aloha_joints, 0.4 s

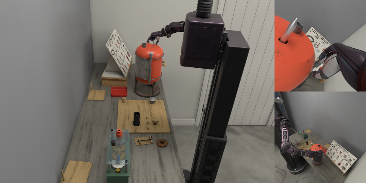R joints 125 113 -138 75 135 -30 -67, 343 -598 355, 34 -1 -94, 94 -3 34, 27, tips 12 11 105, 14 65 105, 6 36 62, -8 34 55, -18 33 50. Torso joints 920. Base. Camera 131 1104 983, 15 -84 -52, -98 -20 3
[2.177, 1.979, -2.404, 1.316, 2.351, -0.530, -1.169, 0.34, 0.012, 0.011, 0.105, 0.014, 0.065, 0.105, 0.006, 0.036, 0.062, -0.008, 0.034, 0.055, -0.018, 0.033, 0.050, 0.920, 0.000, 0.000, 0.000]

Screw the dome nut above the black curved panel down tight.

[2.252, 1.948, -2.465, 1.242, 2.377, -0.555, -1.195, 0.39, 0.012, 0.011, 0.105, 0.012, 0.073, 0.105, 0.006, 0.036, 0.063, -0.008, 0.034, 0.055, -0.018, 0.033, 0.049, 0.920, 0.000, 0.000, 0.000]
